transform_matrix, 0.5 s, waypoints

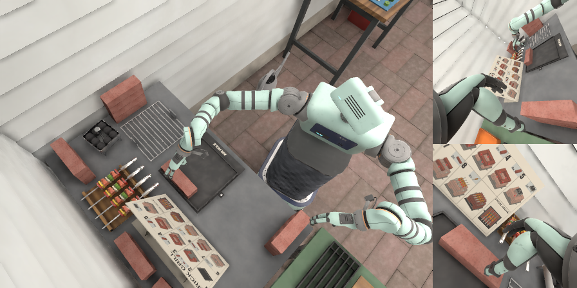R 605 -503 149, 0 -1 -100, 97 -26 1, 73, tips 13 -4 104, 20 81 105, 5 82 105. L 542 74 322, 17 -12 -98, -43 88 -19, 72, tips 13 3 104, 20 -82 106, 5 -81 105. Base. Camera 900 -207 1295, -39 -17 -91, -52 85 6
right matrix: 0.259 0.966 0.003 0.605 0.966 -0.259 -0.009 -0.503 -0.008 0.005 -1.000 0.149; gripper: 0.073; thumb: 0.013 -0.004 0.104; index: 0.020 0.081 0.105; middle: 0.005 0.082 0.105
left matrix: -0.885 -0.433 0.171 0.542 -0.455 0.882 -0.125 0.074 -0.097 -0.188 -0.977 0.322; gripper: 0.072; thumb: 0.013 0.003 0.104; index: 0.020 -0.082 0.106; middle: 0.005 -0.081 0.105
base: 0.000 0.000 0.000

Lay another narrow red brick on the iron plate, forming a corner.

right matrix: 0.258 0.966 0.002 0.606 0.966 -0.258 -0.008 -0.503 -0.007 0.004 -1.000 0.151; thumb: 0.013 -0.005 0.105
left matrix: -0.997 0.072 0.039 0.564 0.070 0.996 -0.049 0.038 -0.042 -0.046 -0.998 0.210
